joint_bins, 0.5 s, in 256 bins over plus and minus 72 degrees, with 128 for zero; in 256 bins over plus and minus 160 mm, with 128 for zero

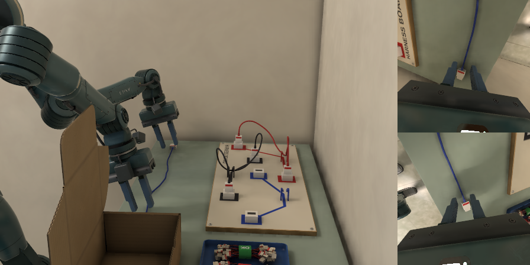R joints 90 12 -126 88 -110 52 -1, 499 -52 815, 30 -2 -96, 96 -2 30, 30. L joints 39 -18 57 91 151 87 -143, 495 389 810, 29 3 -96, -96 0 -29, 31. Torso joints 427. Base. Camera 732 -1101 1335, -9 95 -31, 100 10 0

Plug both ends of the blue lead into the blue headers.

129 106 130 100 159 163 104 104 115 130 88 125 98 127 159 104 126 128 128 128
